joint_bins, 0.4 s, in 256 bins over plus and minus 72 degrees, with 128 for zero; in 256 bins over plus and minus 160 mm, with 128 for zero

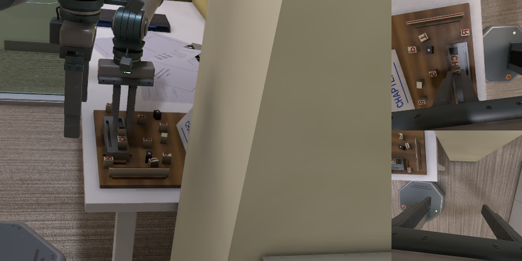R joints 11 81 -15 144 -98 95 -124, 334 -403 273, 0 0 -100, 0 -100 0, 128. L joints 63 9 -100 107 60 -85 17, 416 -58 73, 0 0 -100, -99 -11 0, 20. Torso joints 812. Camera 404 -1240 686, 15 88 -45, 99 -10 13

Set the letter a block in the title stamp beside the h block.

128 128 128 128 128 128 128 255 127 127 127 126 127 129 127 30 128
